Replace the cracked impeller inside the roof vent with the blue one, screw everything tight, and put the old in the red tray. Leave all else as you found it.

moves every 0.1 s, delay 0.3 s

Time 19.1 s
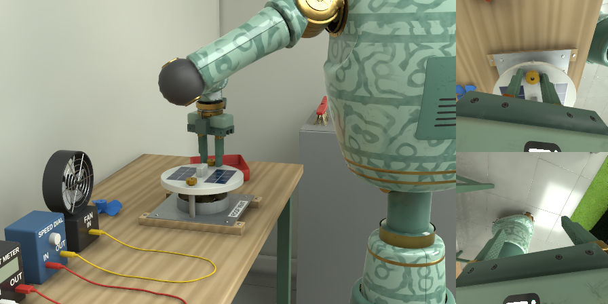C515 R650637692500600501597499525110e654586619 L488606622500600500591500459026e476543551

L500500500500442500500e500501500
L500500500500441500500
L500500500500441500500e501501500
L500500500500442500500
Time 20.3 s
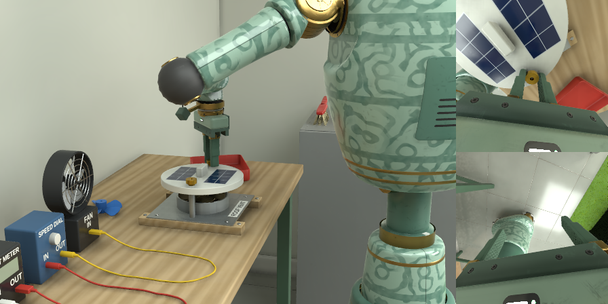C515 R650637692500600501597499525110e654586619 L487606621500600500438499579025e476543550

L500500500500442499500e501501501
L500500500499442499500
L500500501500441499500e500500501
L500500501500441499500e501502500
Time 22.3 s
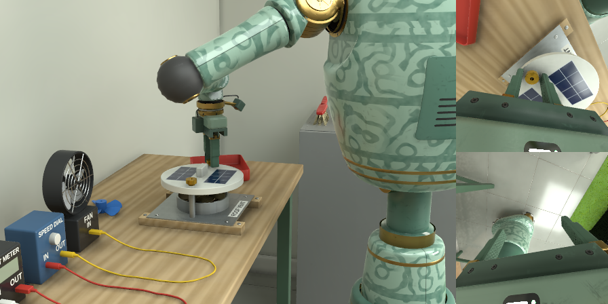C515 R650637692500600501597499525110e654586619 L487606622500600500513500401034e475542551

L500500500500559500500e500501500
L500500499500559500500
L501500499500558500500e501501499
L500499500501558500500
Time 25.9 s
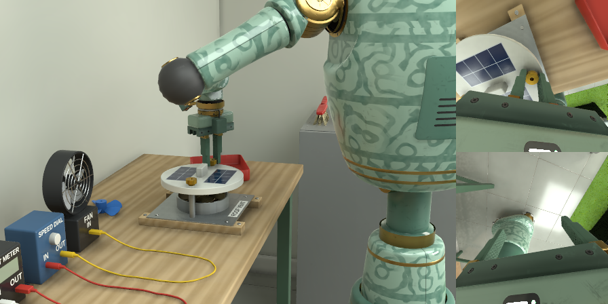C515 R650638692500600501597499525110e654586619 L487606622500600500562500578023e476543550

L501500500500442499500
L501500500500441499500e500500500
L501500500500441499500e501502500
L501500500500442499500
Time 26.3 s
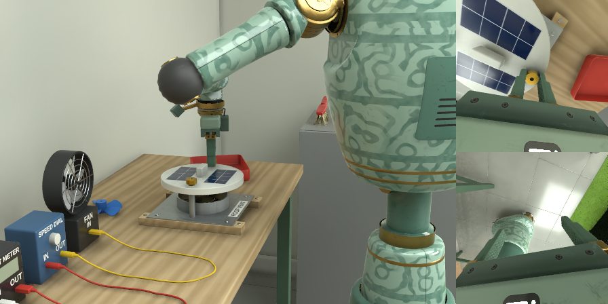C515 R650637692500600501597499525110e654586619 L487606621500600500489500599023e476542550

L501500500500442499500e500500501
L500500501500441499500e501502500
L500500501500441499500
L500500501500442499500e500500500
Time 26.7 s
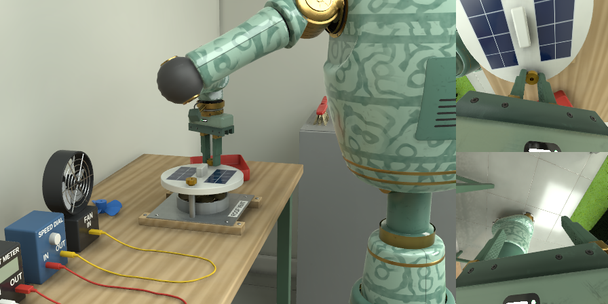C515 R650637692500600501597499525110e654586619 L487606621499600500410499545023e475542550

L500500501500442499500
L500500501500441499500e501501500
L500500501500441499500
L500500501500441499500e501502499
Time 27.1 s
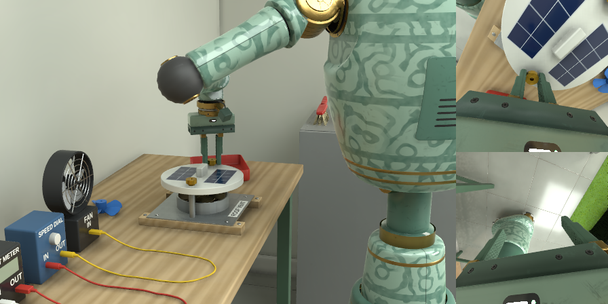C515 R650637692500600501597499525110e654586619 L488606621499600500405499469023e475542551

L499500501500442500500
L499500500500442500500e501501499
L499500500500441500500
L499500500500445500500e500500499
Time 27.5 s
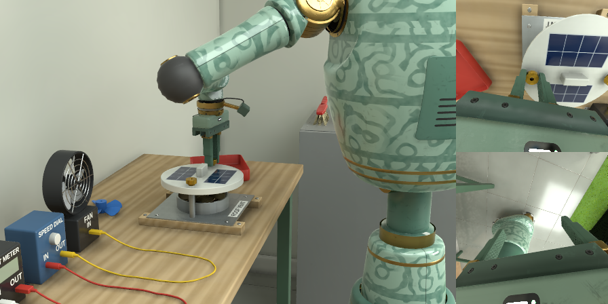C515 R650637692500600501597499525110e654586619 L488606621500600500475500403023e475541551

L499500500500466500500
hold
hold
L499500500500500500500
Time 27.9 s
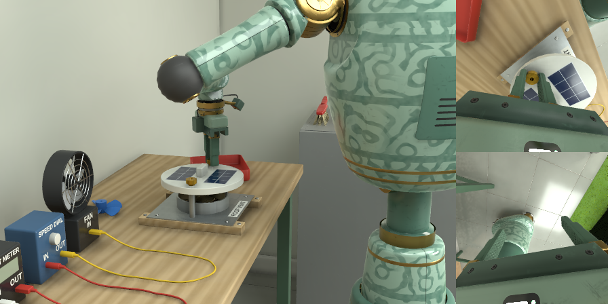C515 R650638692500600501597500525110e654586619 L488606622500600500544500410023e475542551

hold
L499500500500504500511
L499500500500525500500
L500500500500547500500e501502499
L501499500501557500500
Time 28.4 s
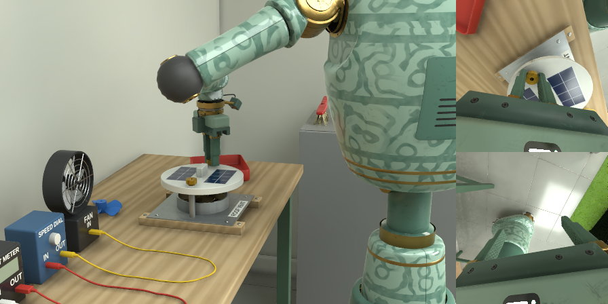C515 R650637692500600501597499525110e654586619 L488606622500600500547500412026e475542551

L501499500501559500500e501501499
L500499499500559500500
L500500500500558500500e501502500
L500500500500558500500
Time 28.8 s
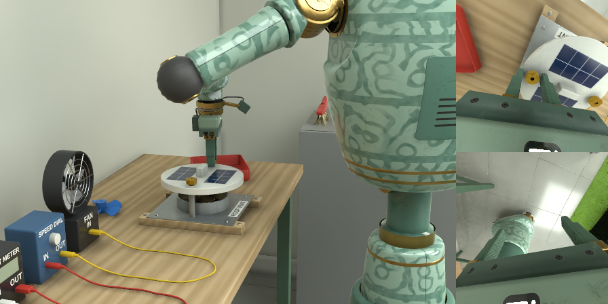C515 R650637692500600501597499525110e654586619 L488606622500600501480501402034e475542551

L500500500500558500500e500501500
L500500500500558501500
L500499500501558500500e501501499
L500499499501559500500
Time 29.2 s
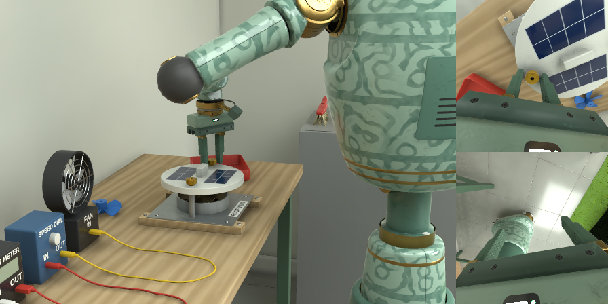C515 R650637692500600501597499525110e654586619 L487606622500600500411500454034e475542551

L500500499500559500500e501502499
L500500500500558501500
L500500500500558501500e500501500
L500500500500559500500
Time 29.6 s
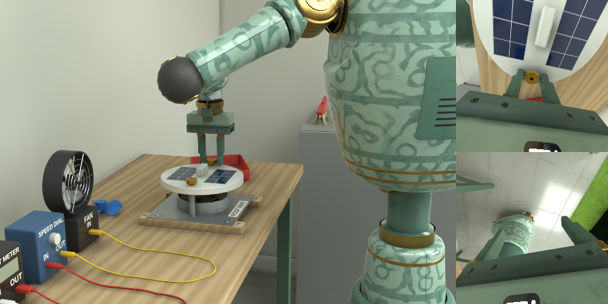C515 R650637692500600501597499525110e654586619 L487606621500600500408500540034e475542550

L500499500500558500500e501501500
L500499500501558500500
L501500500501559500500e501501499
L500500499500558500500e501502499
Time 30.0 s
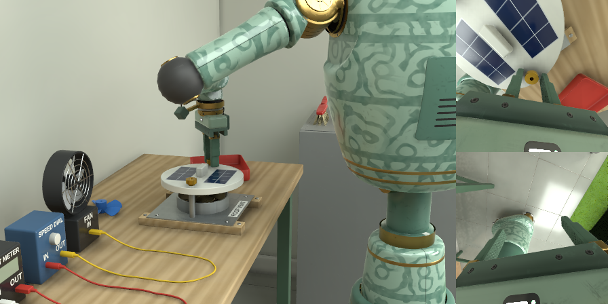C515 R650637692500600501597499525110e654586619 L487606622500600500484500599034e476542551

L500499500500558500500
L500500500501558500500e500500500
L500500500501558500500e501502499
L500500500501559500500
